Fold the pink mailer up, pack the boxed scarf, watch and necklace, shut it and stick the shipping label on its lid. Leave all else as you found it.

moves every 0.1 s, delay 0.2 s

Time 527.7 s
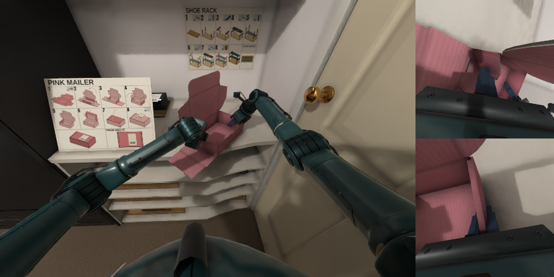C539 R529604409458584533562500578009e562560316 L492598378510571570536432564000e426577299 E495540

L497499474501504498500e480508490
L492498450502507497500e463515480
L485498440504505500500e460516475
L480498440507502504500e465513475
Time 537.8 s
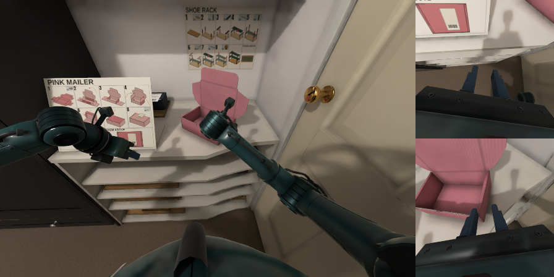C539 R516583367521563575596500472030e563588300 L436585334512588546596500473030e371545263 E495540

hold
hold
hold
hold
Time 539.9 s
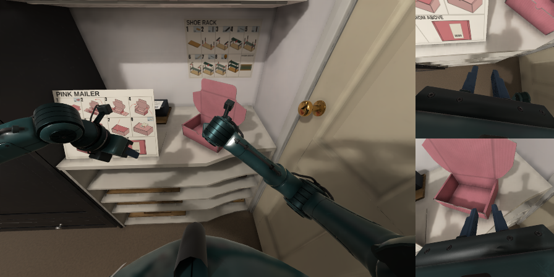C539 R514582364513561578599500483030e566589299 L436583334512588546596500474030e371544263 E495540

R500479500e500479500 L500479500e500479500
R500479500e500479501 L500478500e500479500
R500480500e500480500 L500480500e500480500
R500481500e500480500 L500481500e500480500
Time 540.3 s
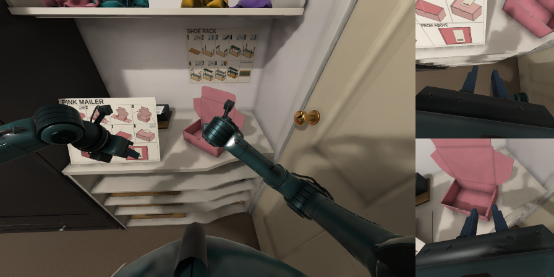C539 R514582364513561578599500483030e566589299 L436584334512588546596500474030e371544263 E495540

R500481500e500480500 L500481500e500480500
R500481500e500481500 L500481500e500481500
R500481500e500481500 L500482500e500482500
R500484500e501482498 L500485500e500482500
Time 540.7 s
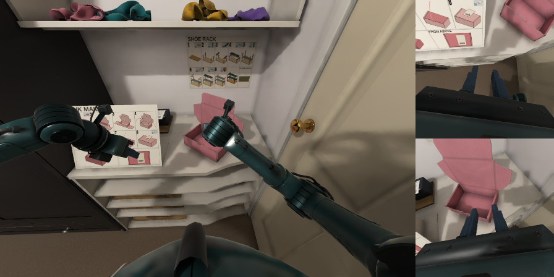C539 R513582364513561578599500483030e566589299 L436583334512588546596500474030e371544264 E495540

R500490500e502486497 L500490500e500485500
hold
hold
hold
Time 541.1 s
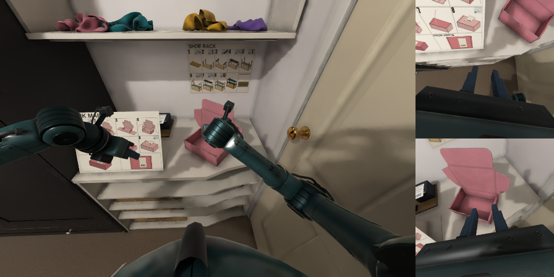C539 R513584364513561578599500483030e566589299 L436585334512588546596500474030e371544263 E495540

hold
hold
L500499500 E503500
E519501
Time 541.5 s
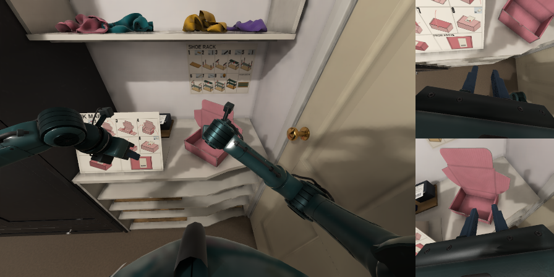C539 R514584364513561578599500483030e566589298 L436585334512588546596500474030e371544263 E495540

E547502
E581503
E612504
E632504
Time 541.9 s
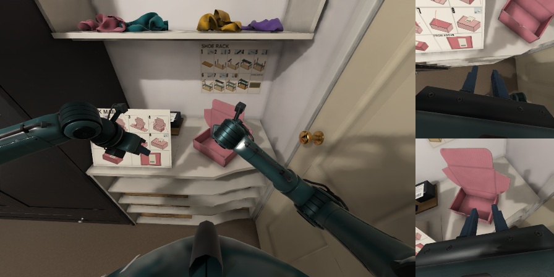C539 R528584361522561576596500472030e574589291 L448585341517588544593500463030e375544278 E502540

E640505
E634504
E615504
E583503
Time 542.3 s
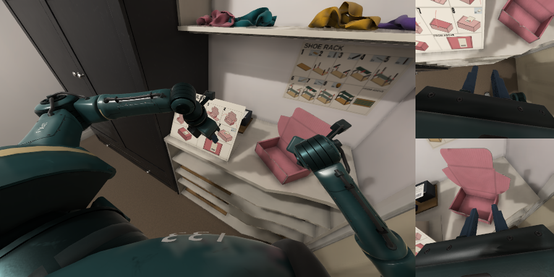C540 R592583327559561553567500426030e593589242 L514585351538588528559500419030e418544337 E534541

E548502
hold
hold
hold
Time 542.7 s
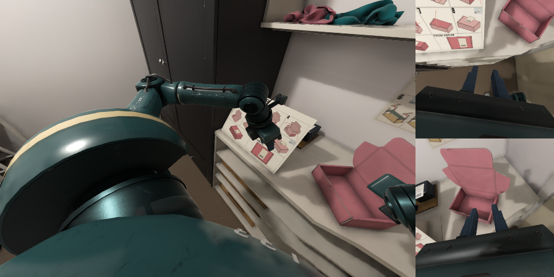C541 R619583289574561529537500407030e591589210 L554584339545588513527500404030e459544359 E554542

hold
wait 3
B500502497
B499505492
B499508487
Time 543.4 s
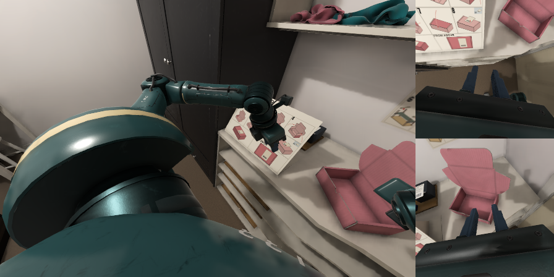C541 R620583287574561528535500406030e591589208 L555584339546588513526500403030e461544359 E555542

B499511482
B499515477
B499518472
B498520468
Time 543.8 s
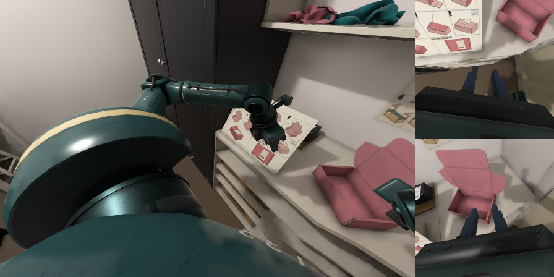C541 R620583287574561528535500407030e591589209 L555584339546588513526500403030e460544359 E555542

B498522464
B498525460
B498527455
B498529452
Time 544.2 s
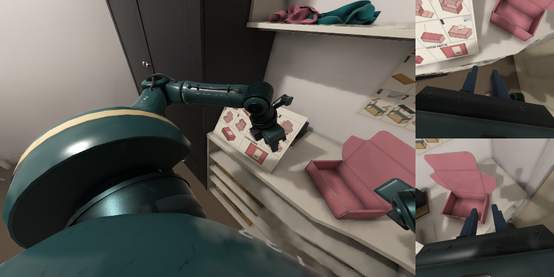C541 R620583287574561528535500407030e592589209 L555584339546588513526500403030e460544358 E555542

B498531449
B498534446
B498535444
B498536442
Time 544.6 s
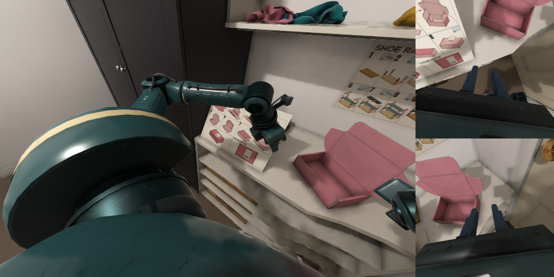C541 R620583287574561528536500407030e592589209 L555584339545588513526500403030e460544357 E555542

B498537440
B498538439
B498539437
B498539437
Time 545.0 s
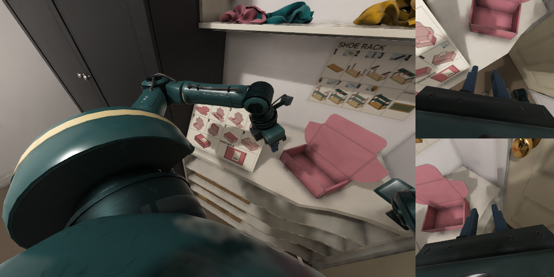C541 R620583287574561528536500407030e592589209 L555584339545588513526500403030e460544357 E555542

B498539436
B498539437
B498539437
B498539438
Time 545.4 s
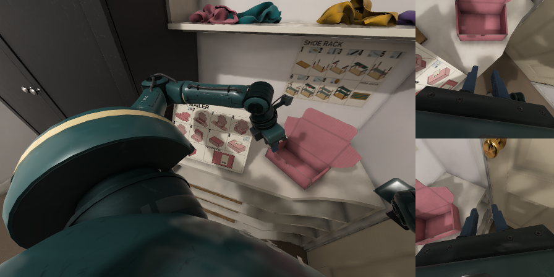C541 R620583287574561528536500407030e592589209 L555584339546588513526500403030e460544357 E555542

B498538439
B498536442
B498534444
B498533447
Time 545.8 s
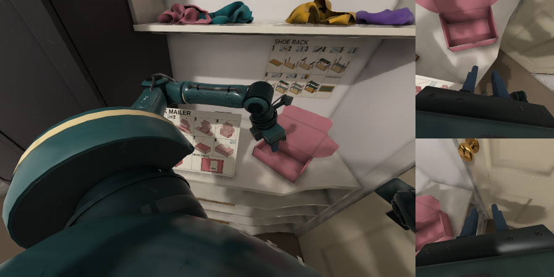C541 R620583287574561528536500407030e592589209 L555584339546588513526500403030e460544357 E555542

B498532449
B498530451
B498527455
B498525460
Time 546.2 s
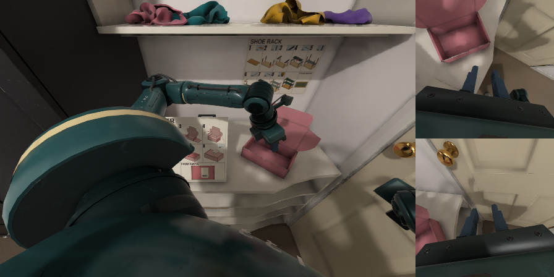C541 R620583287574561528536500407030e592589209 L555584339546588513526500403030e460544357 E555542

B499523464
B499520468
R501500500 B498517472
B498514476
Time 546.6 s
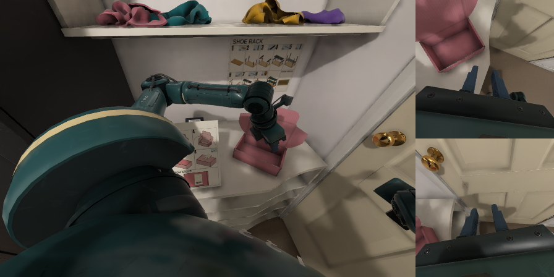C541 R620583287574561528536500407030e592589208 L556584338546588513526500403030e461544358 E555542

B499511482
B500508487
B500505491
hold
